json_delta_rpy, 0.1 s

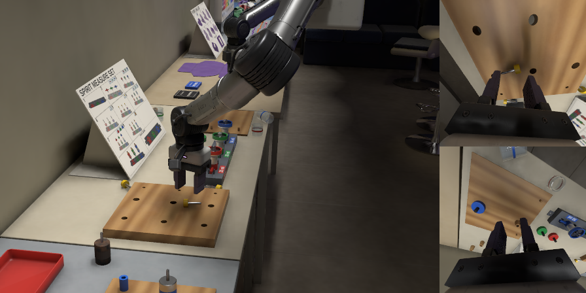R 298 -379 188, 0 0 -100, -58 81 0, 28. L 315 379 90, 0 0 -100, 94 -33 0, 44. Base. Camera 56 1659 701, 13 -92 -36, -99 -15 2

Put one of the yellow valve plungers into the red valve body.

{"left": {"position": {"x": 2.4, "y": -0.2, "z": 0.4}, "rotation": {"roll": 0.1, "pitch": -0.1, "yaw": -8.0}, "grip": 0.45}}
